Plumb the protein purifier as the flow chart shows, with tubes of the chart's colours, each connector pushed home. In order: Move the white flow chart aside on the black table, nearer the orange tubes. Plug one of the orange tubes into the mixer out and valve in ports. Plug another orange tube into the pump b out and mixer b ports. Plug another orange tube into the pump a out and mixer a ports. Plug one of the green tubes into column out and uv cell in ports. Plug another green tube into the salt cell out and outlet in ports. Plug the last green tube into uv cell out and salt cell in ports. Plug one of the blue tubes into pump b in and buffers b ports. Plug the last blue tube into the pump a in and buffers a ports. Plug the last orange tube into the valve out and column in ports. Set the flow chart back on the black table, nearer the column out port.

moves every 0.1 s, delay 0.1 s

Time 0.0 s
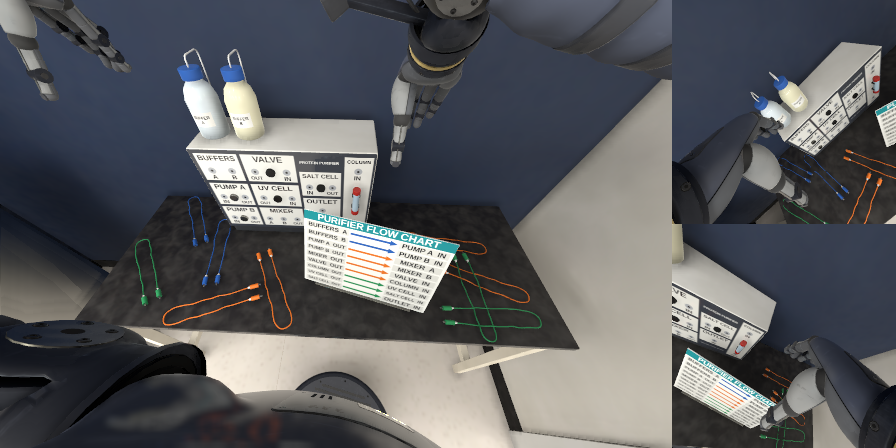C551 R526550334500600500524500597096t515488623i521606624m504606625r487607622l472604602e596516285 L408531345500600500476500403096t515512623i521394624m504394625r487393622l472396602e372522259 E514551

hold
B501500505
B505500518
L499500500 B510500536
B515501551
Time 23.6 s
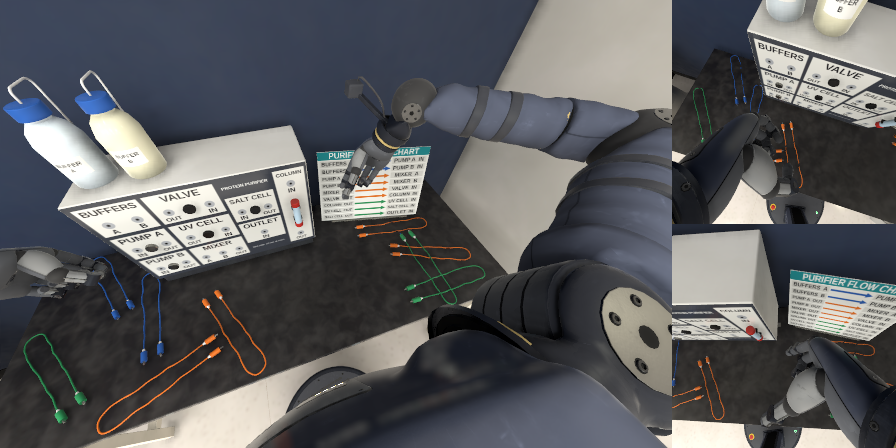C552 R506592348452574453497552585071t515489623i516605624m506544577r490540572l479538567e606546320 L402592293566574513569448450021t517479607i517429608m506457574r490460566l479461560e370576201 E472551

Rr500500494l501500495
Rr500500498l501500498 E502500
Rr500500498 E518500
Rr500500498l500500499 E548500
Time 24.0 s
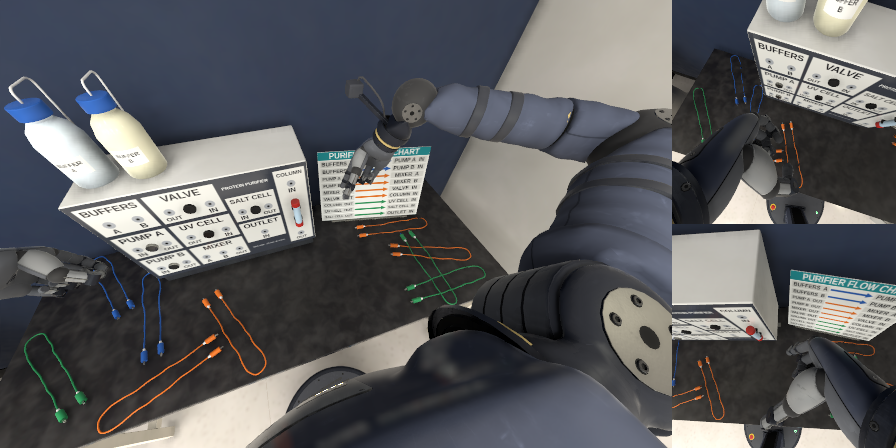C552 R508592348451574454498552585072t515488623i515605624m506544575r490539568l479538561e607546319 L403592294566574512568448449021t517479607i517429608m506457574r490460566l479461560e370576204 E473551

E581500
Rr500501499l500501499 E607501
E615501
Rl500501499 E605501
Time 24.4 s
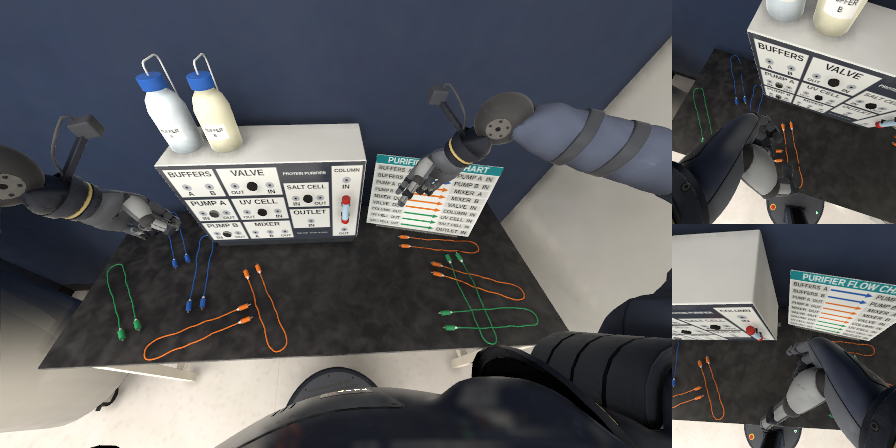C552 R552592337437574476531552580072t515488623i515605624m506544575r490540566l479539560e633546272 L435592327566574486544448427021t517479607i517429608m506457574r490460566l479461560e370576256 E496552

E576500
hold
hold
hold
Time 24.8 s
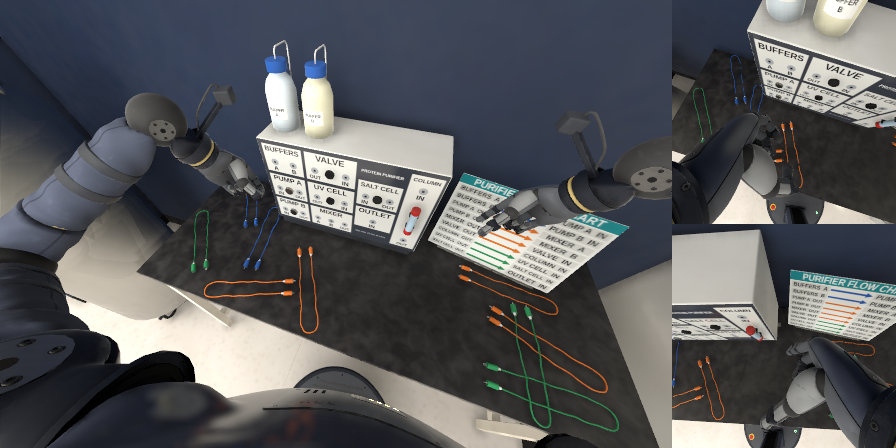C552 R577592320433574492550552569072t515488623i515605624m506544575r490540566l479539560e639546237 L462592341560574470523448418021t517479607i517429608m506457574r490460566l479461560e381576289 E511552

hold
hold
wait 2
L499508503503498501500
L499519506506494501500
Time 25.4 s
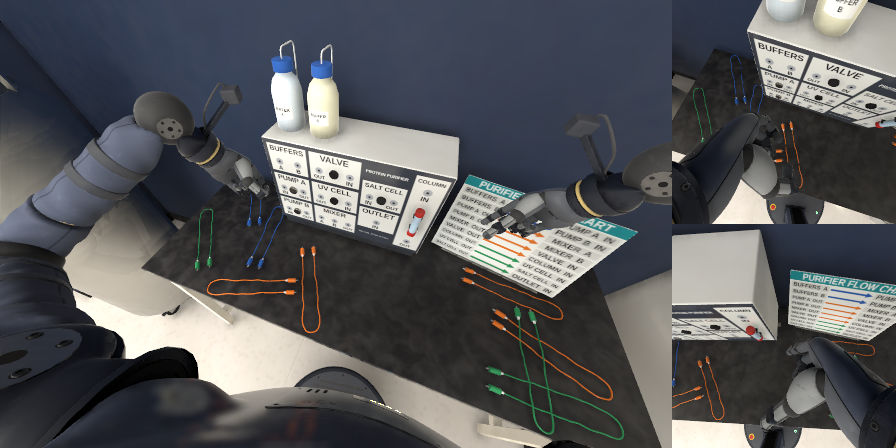C552 R578592320433574493551552569072t515488623i515605624m506544575r490540566l479539560e639546236 L462592342560574470523448418021t517479607i517429608m506457574r490460566l479461560e381576289 E511552

L499531509509491502500
L498541512511489502500
L499551515512487502500
L499557517513484502500
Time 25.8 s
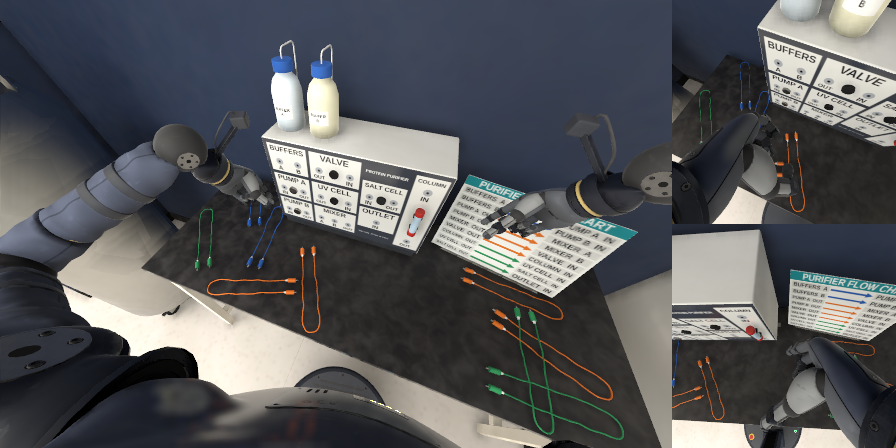C552 R578592320433574493551552569072t515488623i515605624m506544575r490540566l479539560e639546236 L462607347560579489536460416021t517479607i517429608m506457574r490460566l479461560e379581283 E511552

L500560517514482502500
L501561516514479501500
L504562515513474501500
L506562513511470501500e540556492
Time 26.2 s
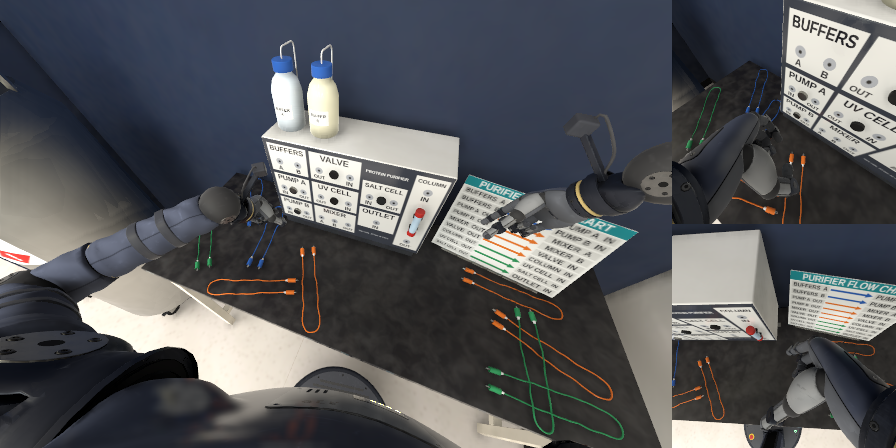C552 R578592320433574493551552569072t515488623i515605624m506544575r490540566l479539560e639546236 L461633355557580521560477423021t517479607i517429608m506457574r490460566l479461560e386597278 E511552

L509558509508465503500e553558496
L512553506505461504500e566555500
L515547502501460506500e576548505
L517543500497460507500e580536510
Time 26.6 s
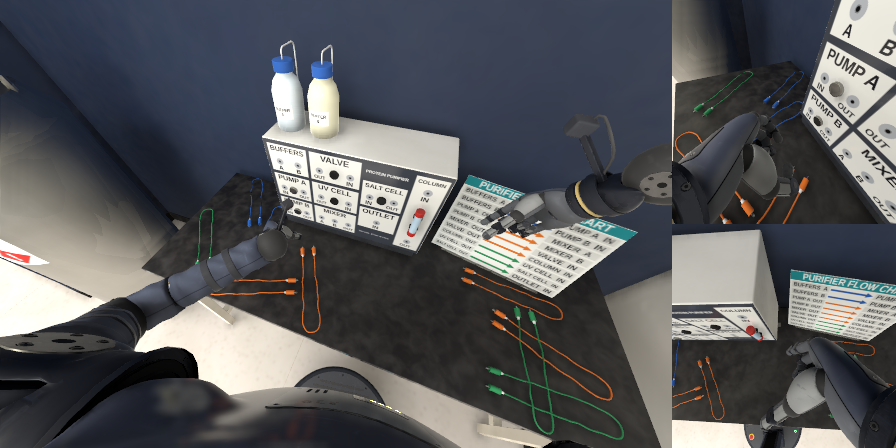C552 R578592320433574493551552569072t515488623i515605624m506544575r490540566l479539560e639546236 L464657360534578552591487461021t517479607i517429608m506457574r490460566l479461560e411620278 E511552

L516538498495465507500e577524510
L514534498495471508500e572516505
L509530497495478507500
L506526497496485505500
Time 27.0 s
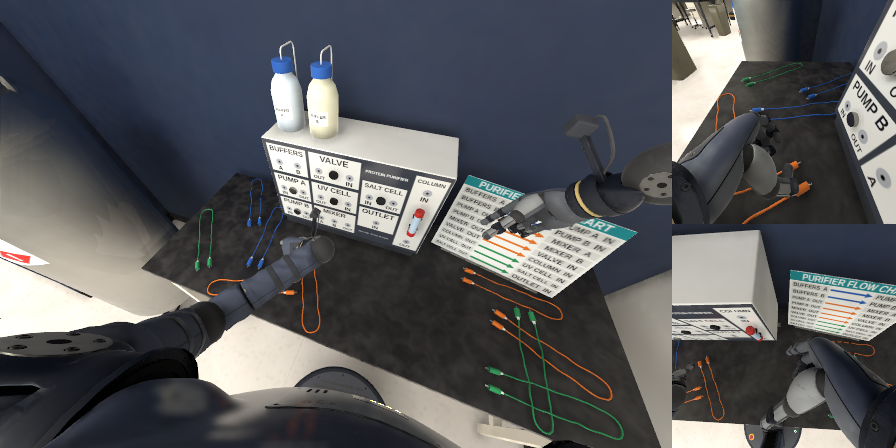C552 R578592320433574493551552569072t515488623i515605624m506544575r490540566l479539560e639546236 L469673360499584555600496507021t517479607i517429608m506457574r490460566l479461560e440627281 E511552

L502520499498491503500
L501517499499496501500
L500509500
L500503500
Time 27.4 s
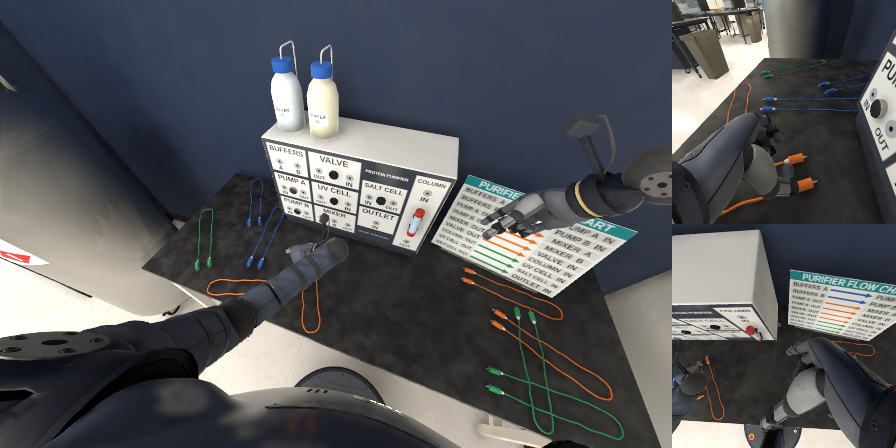C552 R578592320433574493551552569072t515488623i515605624m506544575r490540566l479539560e639546236 L470681359490585552598501519021t517479607i517429608m506457574r490460566l479461560e447627282 E511552

hold
hold
L499504500t500495500i500505500
L497509499
L496514499
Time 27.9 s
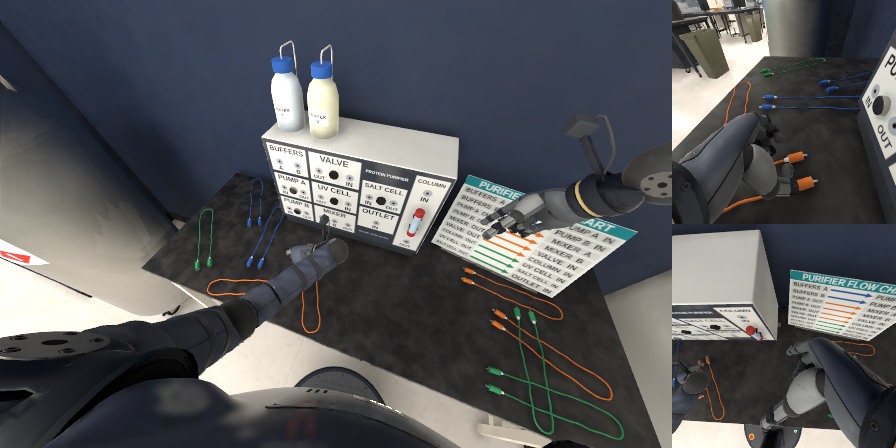C552 R578592320433574493551552569072t515488623i515605624m506544575r490540566l479539560e639546236 L469683359490585552598500519018t517476607i517431608m506457574r490460566l479461560e447627282 E511552

L495518499t500499499i500503499
L497519499t501489495i502512494m500500498r500500498l500500498
L498517499t500500499i500502499m500499500r499500500l501500500
L499512500t501492497i501508497m500500498r500500498l500500499
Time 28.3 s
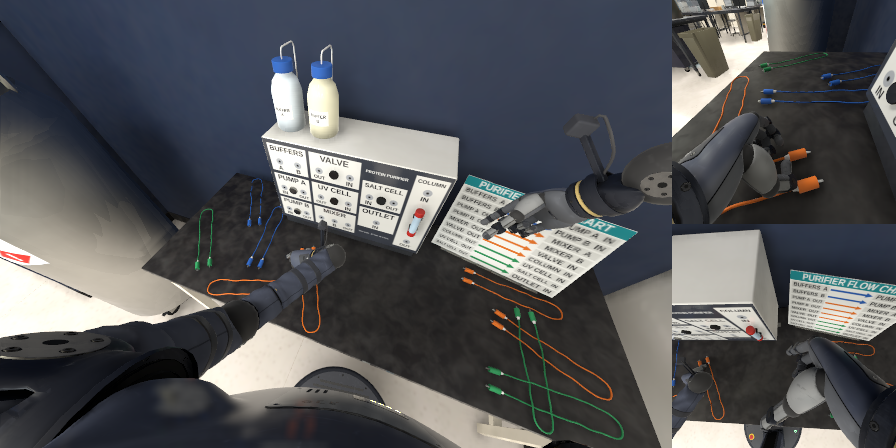C552 R578592320433574493551552569072t515488623i515605624m506544575r490540566l479539560e639546236 L468690359490585552598500519006t517469604i518439605m506457573r490460565l479461559e449627281 E511552

L500509500t500504502i499493503m500500501r500500501l500500501
hold
hold
R500500500 Lt500503502
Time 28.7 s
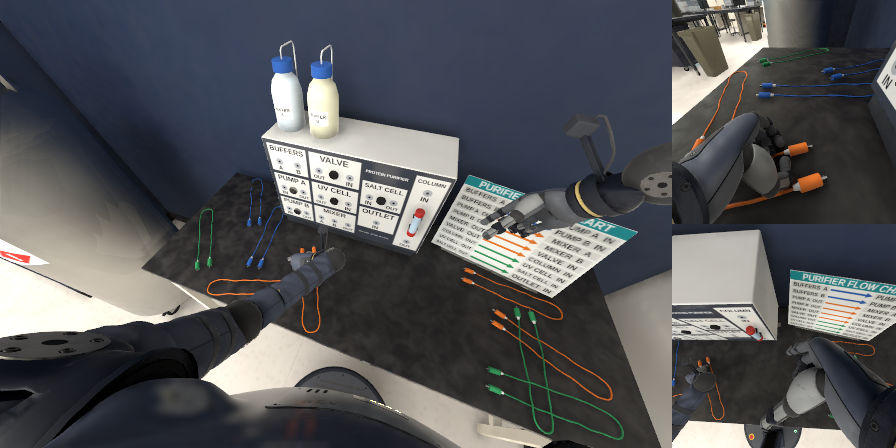C552 R578592320433574493551552569072t515488623i515605624m506544575r490540566l479539560e639546236 L468693359490585552598500519010t518471605i518434607m506457574r490460566l478461560e450627282 E511552

Lt499503501
Lr500500501
Lt499503501
L500502500
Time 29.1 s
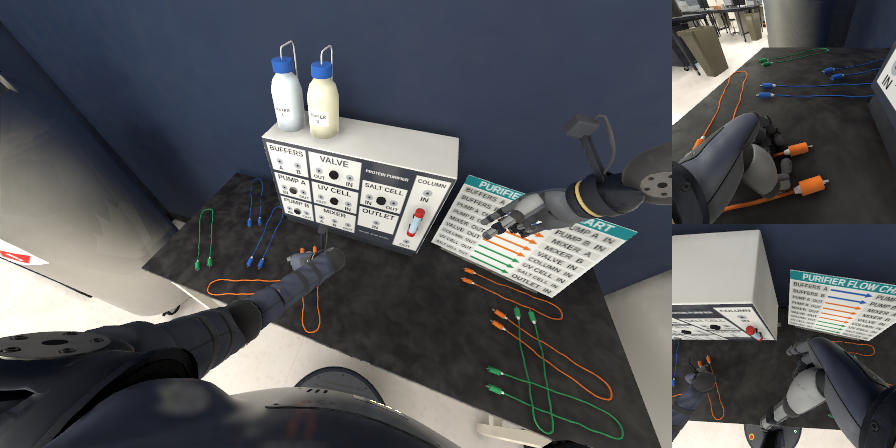C552 R578592320433574493551552569072t515488623i515605624m506544575r490540566l479539560e639546236 L468693359490585552598500519012t518472606i518433607m506457574r490460566l478461560e450627281 E511552

L500504500
hold
L500504500t499502502r500500499
Lt499498500i500503499l500500499
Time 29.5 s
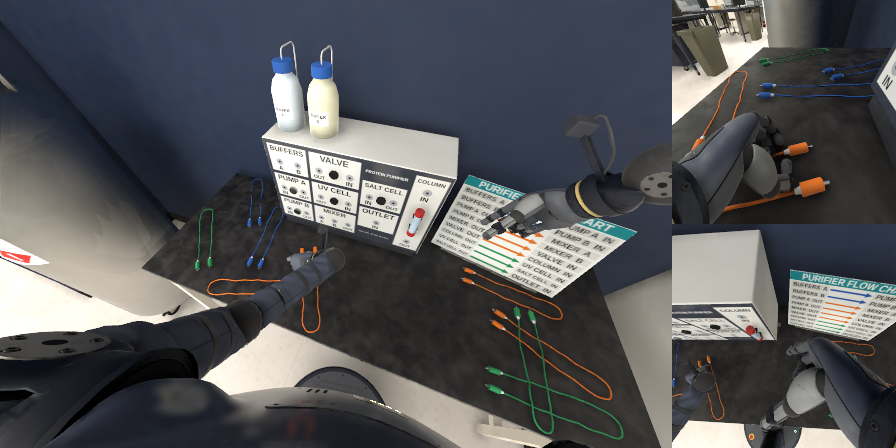C552 R578592320433574493551552569072t515488623i515605624m506544575r490540566l479539560e639546236 L468693359490585552598500519013t518473606i518433607m506457574r490460567l478461560e450627282 E511552

Lt500493498i501507497m500500497r500500497l501500497
Lt500490497i501510496r500500497
Li501507498m500500497r500500497
Lt500506502i499494503m500500502r500500502l500500502
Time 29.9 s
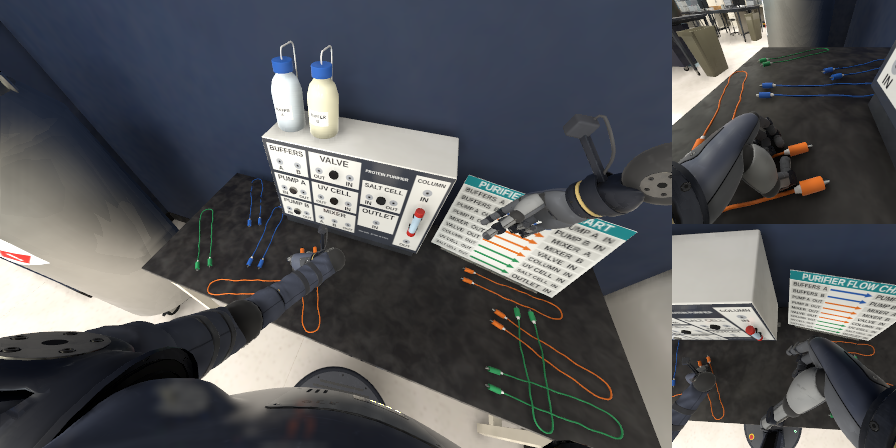C552 R578592320433574493551552569072t515488623i515605624m506544575r490540566l479539560e639546236 L468694359490585552598500519001t518465604i519441604m506457571r490460564l479461557e450627282 E511552

Lt500503503i500500504m500500504
Lt500502503i500502503m500500503
Li500503501
L499503501t499497501i500504501
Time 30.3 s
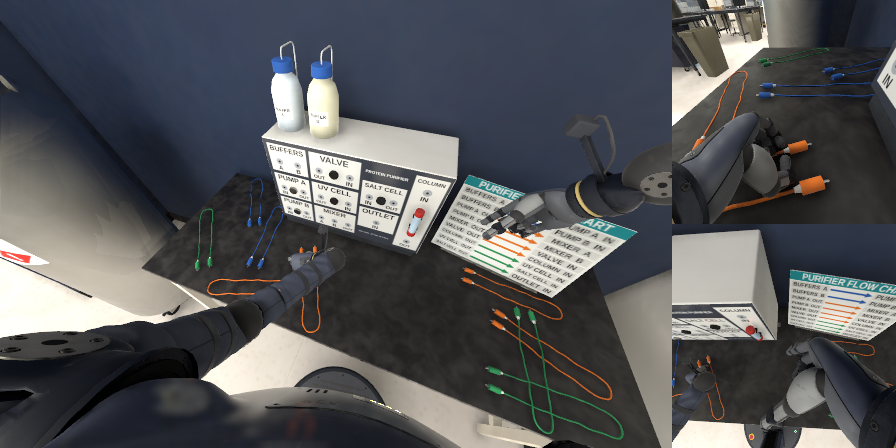C552 R578592320433574493551552569072t515488623i515605624m506544575r490540566l479539560e639546236 L468693359490585552598500519003t518466606i519441608m506457574r490460566l479461559e450627282 E511552

Lt499496500i500505500
hold
Li500505500
Lt500498500i500500501
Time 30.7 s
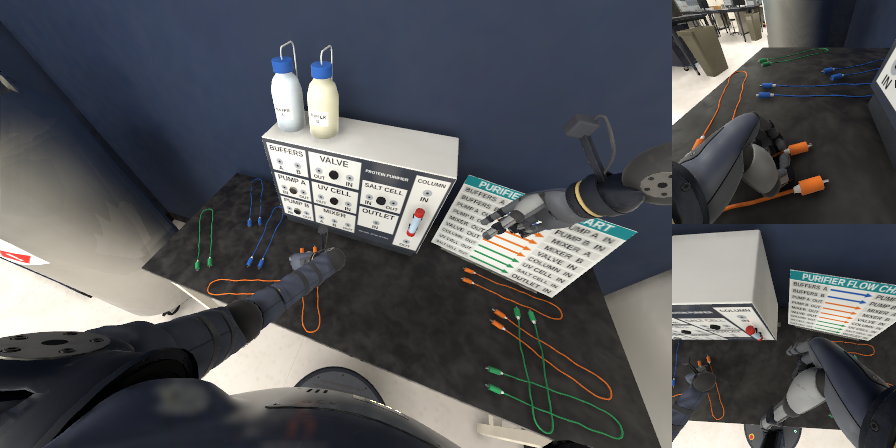C552 R578592320433574493551552569072t515488623i515605624m506544575r490540566l479539560e639546236 L468693359490585552598500519000t518464606i519445608m506457574r490460566l479461559e450627282 E511552

Lt500500499i501502499
Lt500496498i501505498m500500498r500500497l500500498
L499502500t500493496i501508496m500500497
L500498500t500493497m500500497r500500497l501500497
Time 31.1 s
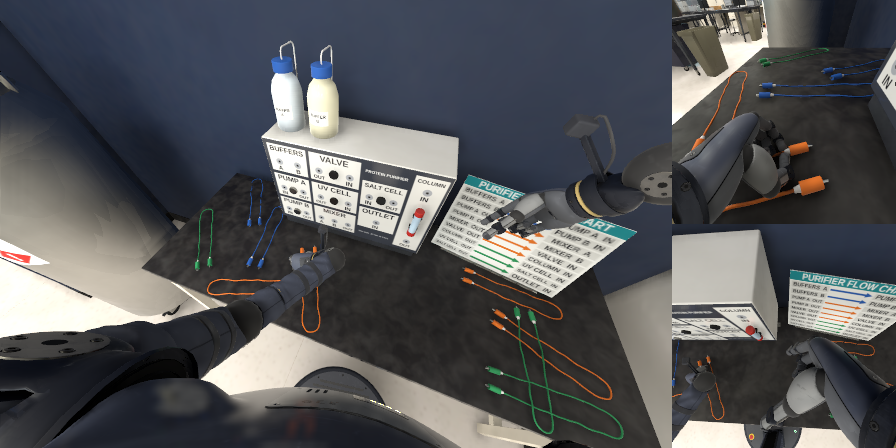C552 R578592320433574493551552569072t515488623i515605624m506544575r490540566l479539560e639546236 L468693359490585552598500519000t518463605i519446607m506457573r490460565l479461558e450627282 E511552

L500494500m500500497r500500497
L500488500t500495498i501505498m500500497r500500497l501499498
L500488500t500497499i501503499m500500497r500500497l501499498
L500493500m500500497r500500497l500500498
